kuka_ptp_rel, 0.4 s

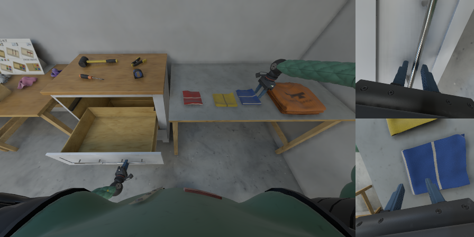R joints 94 60 -118 76 108 -70 -80, 812 -599 886, -9 14 -99, 100 1 -9, 50. L joints -14 54 -52 96 -78 -47 42, 429 418 489, 93 1 -38, -38 0 -93, 31. Torso joints 734. Base. Head 0 53. Camera 134 -1 1485, 60 0 -80, 0 -100 0

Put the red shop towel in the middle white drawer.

R: PTP_REL {A1 0.02, A2 0.35, A3 -0.42, A4 1.33, A5 -1.64, A6 0.87, A7 1.38}
L: PTP_REL {A1 -0.59, A2 0.79, A3 -1.02, A4 0.87, A5 -0.19, A6 -1.47, A7 0.37}
L: GRIP(31.3)
SET_torso({t1 1.2})
